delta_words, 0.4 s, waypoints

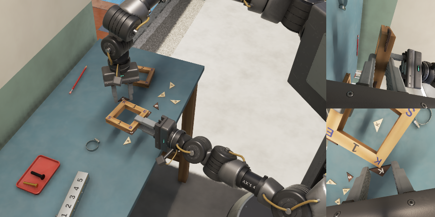R -125 876 881, 2 100 -8, -97 0 -24, 38. L -69 890 783, -85 1 52, 0 -100 1, 19. Camera 1014, 1 73 69, 100 -1 0

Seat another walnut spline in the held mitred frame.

R down 6 near 1 tipaway 1 close 10 L up 1 away 1 tipaway 0 close 19
